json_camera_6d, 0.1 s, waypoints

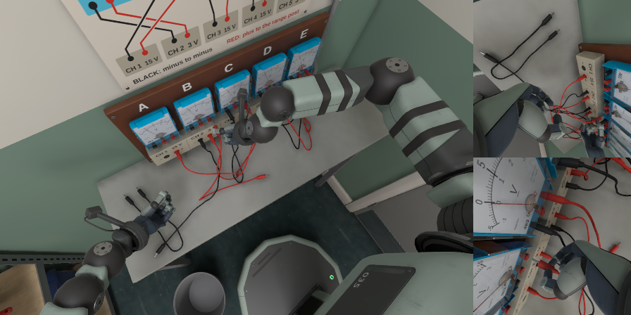R -60 -69 702, -90 0 44, 44 10 90, 2, tips 14 28 90, 15 47 92, 5 38 53, -9 36 47. L -166 88 607, 53 -77 36, 6 -39 -92, 11, tips 14 -23 90, 14 -56 91, 5 -36 62, -9 -34 56. Base. Camera 762, -1 -38 -93
{"right": {"position": [-0.060, -0.069, 0.702], "rotation": [0.043, -0.995, 0.085, 0.436, 0.095, 0.895], "gripper": 0.002, "thumb": [0.014, 0.028, 0.090], "index": [0.015, 0.047, 0.092], "middle": [0.005, 0.038, 0.053], "ring": [-0.009, 0.036, 0.047]}, "left": {"position": [-0.166, 0.088, 0.607], "rotation": [-0.844, -0.511, 0.164, 0.058, -0.391, -0.919], "gripper": 0.011, "thumb": [0.014, -0.023, 0.090], "index": [0.014, -0.056, 0.091], "middle": [0.005, -0.036, 0.062], "ring": [-0.009, -0.034, 0.056]}, "base": [0.000, 0.000, 0.000]}

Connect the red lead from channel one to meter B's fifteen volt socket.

{"right": {"position": [-0.066, -0.071, 0.709], "rotation": [0.012, -0.993, 0.118, 0.448, 0.111, 0.887], "gripper": 0.000, "thumb": [0.015, 0.036, 0.087], "index": [0.017, 0.039, 0.087], "middle": [0.005, 0.038, 0.053], "ring": [-0.009, 0.036, 0.047]}, "left": {"position": [-0.166, 0.089, 0.607], "rotation": [-0.848, -0.504, 0.161, 0.063, -0.399, -0.915], "gripper": 0.012, "thumb": [0.014, -0.022, 0.090], "index": [0.014, -0.057, 0.091], "middle": [0.005, -0.036, 0.061], "ring": [-0.009, -0.034, 0.055]}, "base": [0.000, 0.000, 0.000]}
